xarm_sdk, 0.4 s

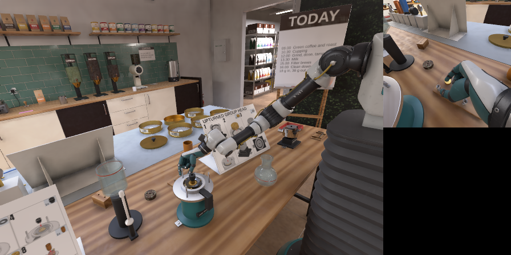R 473 -574 870, 58 20 -79, 32 -95 -1, 12, tips 15 27 125, 15 66 126, 6 44 74, -10 41 66, -22 40 59. Base. Camera 861 6 1380, -57 -73 -37, -77 64 -7
arm.set_servo_cartesian([472.6, -573.9, 869.6, -179.6, -37.9, 18.5])
arm.set_gripper_position(109)
arm.move_thumb(14.7, 27.4, 124.6)
arm.move_index(15.3, 65.8, 125.5)
arm.move_middle(6.3, 43.7, 74.4)
arm.move_ring(-9.8, 40.6, 65.7)
arm.move_little(-21.6, 39.5, 59.4)
base.move(0.0, 0.0, 0.0)

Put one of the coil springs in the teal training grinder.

arm.set_servo_cartesian([493.2, -566.7, 841.1, -180.0, -38.3, 19.3])
arm.set_gripper_position(111)
arm.move_thumb(14.8, 27.5, 125.0)
arm.move_index(14.8, 65.8, 125.6)
arm.move_middle(6.2, 43.6, 74.6)
arm.move_ring(-9.8, 40.6, 65.8)
arm.move_little(-21.4, 39.5, 59.4)
